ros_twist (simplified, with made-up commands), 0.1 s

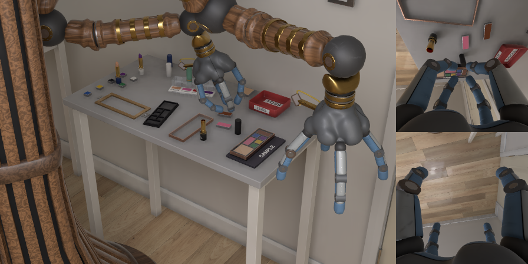R 495 -580 236, 3 0 -100, 88 -48 2, 195, tips 0 -110 179, 109 0 179, 0 109 179, -109 0 179. L 545 -9 109, 31 -18 -93, 23 97 -11, 35, tips 0 27 179, 28 0 178, 0 -27 179, -28 0 179. Camera -215 -1402 1017, 36 76 -54, 90 -44 -2

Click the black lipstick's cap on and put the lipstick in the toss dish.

right_twist: {linear: {x: 0.000, y: 0.000, z: 0.000}, angular: {x: 0.00, y: 0.00, z: 0.00}}
right_gripper: {position: 0.195}
right_thumb: {thumb_x: 0.000, thumb_y: 0.000, thumb_z: 0.000}
right_index: {index_x: 0.000, index_y: 0.000, index_z: 0.000}
right_middle: {middle_x: 0.000, middle_y: 0.000, middle_z: 0.000}
right_ring: {ring_x: 0.000, ring_y: 0.000, ring_z: 0.000}
left_twist: {linear: {x: 0.000, y: 0.000, z: 0.000}, angular: {x: 0.00, y: 0.00, z: 0.00}}
left_gripper: {position: 0.035}
left_thumb: {thumb_x: 0.000, thumb_y: 0.000, thumb_z: 0.000}
left_index: {index_x: 0.000, index_y: 0.000, index_z: 0.000}
left_middle: {middle_x: 0.000, middle_y: 0.000, middle_z: 0.000}
left_ring: {ring_x: 0.000, ring_y: 0.000, ring_z: 0.000}
